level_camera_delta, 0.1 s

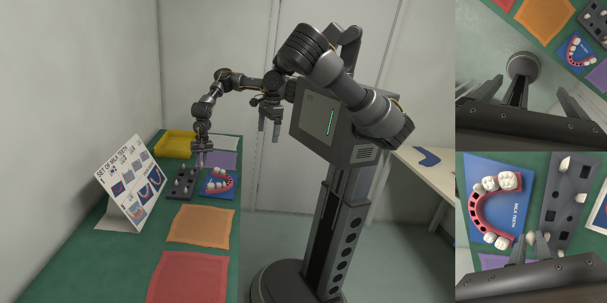R -102 666 1255, -1 100 0, -96 -1 -30, 20. L 177 375 979, 0 100 0, -33 0 94, 110. Base. Camera 1588, 2 43 90, 100 -6 0

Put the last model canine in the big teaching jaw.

R540500507500487499480 L500500500
